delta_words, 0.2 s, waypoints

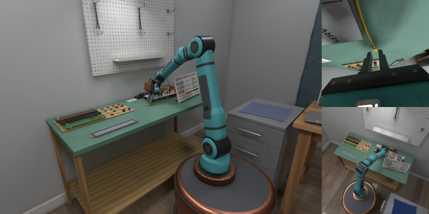R -104 466 1439, -41 77 -50, 77 0 -63, 19. Base. Camera 1252, -1 34 94, 100 2 0

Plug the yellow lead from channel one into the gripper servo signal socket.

R left 6 down 18 near 7 tipaway 0 B500500500
